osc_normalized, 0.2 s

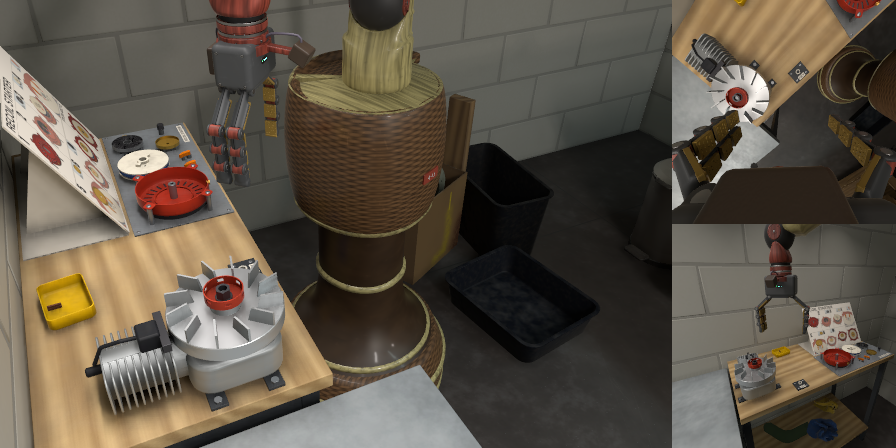R 243 -587 277, 0 1 -100, -40 92 1, 132. Base. Camera 831 -1110 718, -52 62 -58, 77 64 0

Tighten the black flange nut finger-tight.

done
